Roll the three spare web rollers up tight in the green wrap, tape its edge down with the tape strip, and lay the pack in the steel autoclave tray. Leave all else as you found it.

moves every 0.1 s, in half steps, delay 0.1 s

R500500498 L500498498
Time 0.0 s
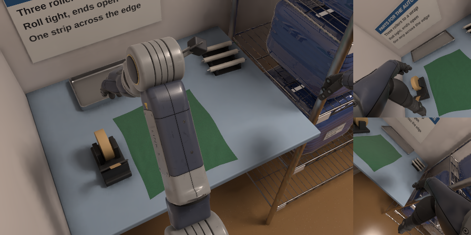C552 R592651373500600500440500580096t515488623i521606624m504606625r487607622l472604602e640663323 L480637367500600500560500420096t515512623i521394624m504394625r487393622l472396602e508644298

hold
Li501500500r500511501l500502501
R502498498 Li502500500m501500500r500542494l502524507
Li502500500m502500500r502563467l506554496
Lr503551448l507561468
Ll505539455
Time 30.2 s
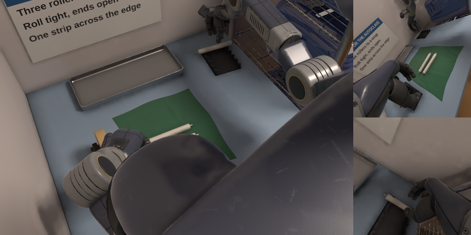C552 R529681479500600500463500593027t515526624i524568625m506568625r490540566l478539560e575640386 L476668353502598518485518403040t515481624i523426625m506426625r490460566l478461559e513664274

hold
R501526496500502500500
R503552495
R503552495500502500500
R502534498
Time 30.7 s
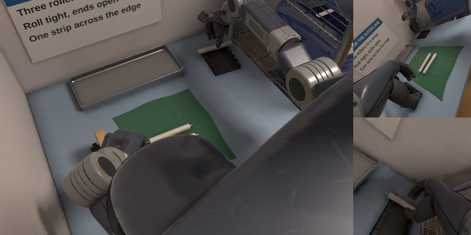C552 R529687478500600500464500593027t515526624i524568625m506568625r490540566l478539560e575641385 L476668353502598518485518403040t515481624i523426625m506426625r490460566l478461559e513664274

R500516498
hold
hold
Rt500503500i500497500m500497500
Rt500504500m500496500
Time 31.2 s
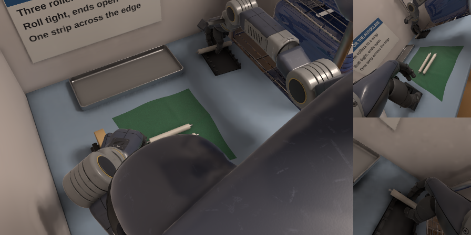C552 R529692478500600500464500593027t515526624i524568625m506568625r490540566l478539560e575642384 L476668353502598518485518403040t515481624i523426625m506426625r490460566l478461559e513664274

Rt500504500i500496500m500496500
Rt500504500i500496500m500496500
Rt500503500m500496500
Rt500503500i500496500m500496500
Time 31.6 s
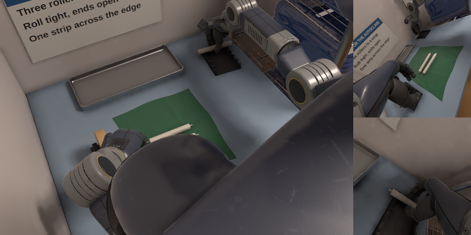C552 R529692478500600500464500593017t515531624i524563625m506562625r490540566l478539560e575642384 L476668353502598518485518403040t515481624i523426625m506426625r490460566l478461559e513664274

Rt500504500i500496500m500495500
Rt500499500i500496500m500501500
Rt500502499i499500500m500499499
Rt500507498i499499499m500497498r500500499l500500499
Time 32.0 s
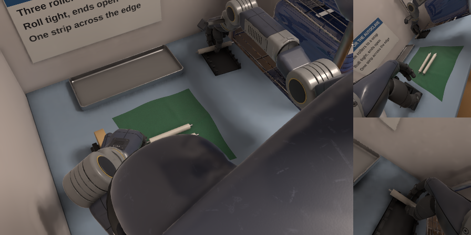C552 R529692478500600500464500593014t515531625i524560625m507560625r490540566l478539560e575642384 L476668353502598518485518403040t515481624i523426625m506426625r490460566l478461559e513664274

Rt501512497i499497499m499495498r500500497l501500497
Ri500495498m499495498
R501494496m499494498r500500497l501501497
R501470494m500494498r500500497l501501497
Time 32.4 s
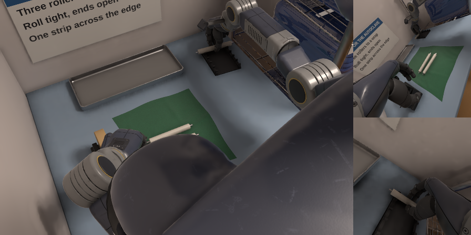C552 R529692478500600500464500593012t515533624i524560625m506560625r490540563l479539557e575642384 L476668353502598518485518403040t515481624i523426625m506426625r490460566l478461559e513664274

R497448484t501510497r500500497
R486460454500498500500r500500497l500500498
R476486419
R471500401500498500500r500501497l500500498
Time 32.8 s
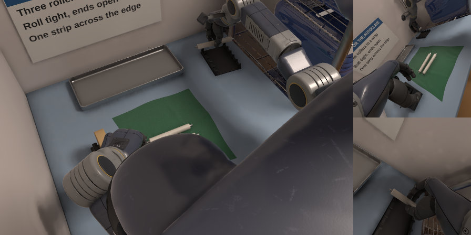C552 R528685474500600501464499593012t515533624i524560625m506560625r490540560l479540554e575645381 L476668353502598518485518403040t515481624i523426625m506426625r490460566l478461559e513664274

R470504398500496500500
R470506398
R470508398498498498500r499501499l500501499
R470508398498498498500
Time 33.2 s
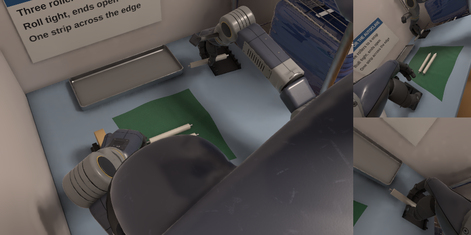C552 R521685452500600501462499592012t515533624i524560625m506560625r490541558l479540552e578655367 L476668353502598518485518403040t515481624i523426625m506426625r490460566l478461559e513664274

R470506398500496500500
R470506398r500501499l500501499
R473506399498498500500
R471504399498496498500
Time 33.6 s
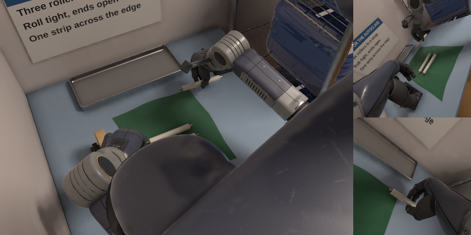C552 R515687429500600501460499592012t515533624i524560625m506560625r490541557l478541552e581661355 L476668353502598518485518403040t515481624i523426625m506426625r490460566l478461559e512664274

R471504399
R471506399500498500500
R471506399498498500500
R471504399498496500500
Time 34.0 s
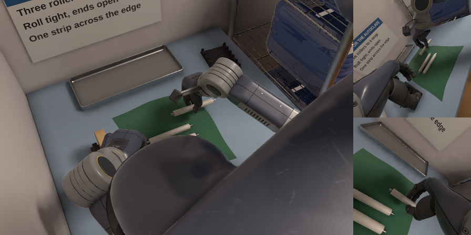C552 R508688407500600501459499591012t515533624i524560625m506560625r490542556l478542551e584664347 L476668353502598518485518403040t515481624i523426625m506426625r490460566l478461559e512664274

R471504399
R473506399500498500500
R474504407500498500500
R484502442
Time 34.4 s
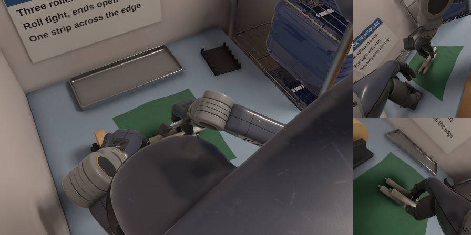C552 R502689385500600501457499590012t515533624i524560625m506560625r490542556l478542551e586665342 L476668353502598518485518403040t515481624i523426625m506426625r490460566l478461559e512664274

hold
R502500500
hold
hold
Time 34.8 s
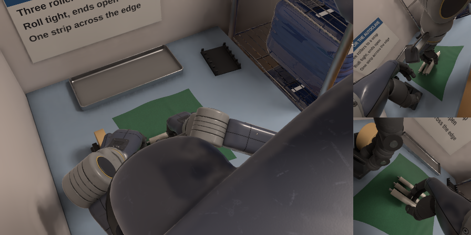C552 R500690378500600501456499590012t515533624i524560625m506560625r490542556l478542551e585665342 L476668353502598518485518403040t515481624i523426625m506426625r490460566l478461559e512664274

R502498498500498500500
R502504500
R502518502
R500522502
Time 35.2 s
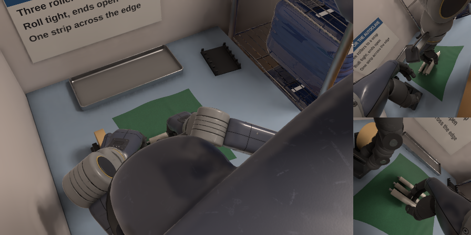C552 R500690378500600500455500590012t515533624i524560625m506560625r490542556l478542551e586665342 L476668353502598518485518403040t515481624i523426625m506426625r490460566l478461559e512664274

R500518500
R502512498t500505499i499498500m500497499
Rt499500500i500501500m500501500
Rt500499500i500501500m500502500
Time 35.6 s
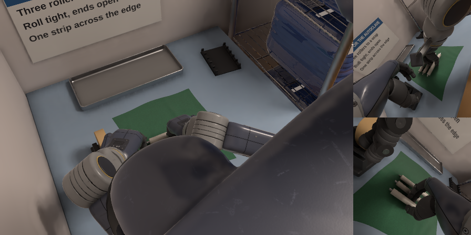C552 R500694378500600501456499590012t516532624i524560625m506559625r490542556l478542551e587665341 L476668352502598518485518403040t515481624i523426625m506426625r490460566l478461559e512664274

Rt500498500i500503500m500504501
Rt500498500i500503500m500504501
Ri500502500
Rm500504501
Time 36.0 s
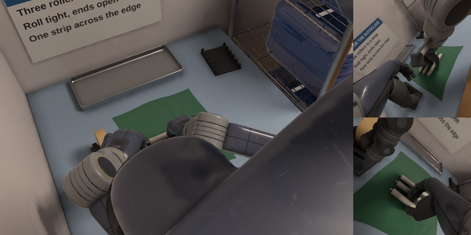C552 R500694378499600502455498590017t515530624i524563625m506560624r490542556l478542551e587665341 L476668353502598518485518403040t515481624i523426625m506426625r490460566l478461559e512664274

hold
R504492497m500504501
R508468499m501505502
R522460500498496500500t500493500i500507500m500510500r500499502l500499502 L513508506496492499500
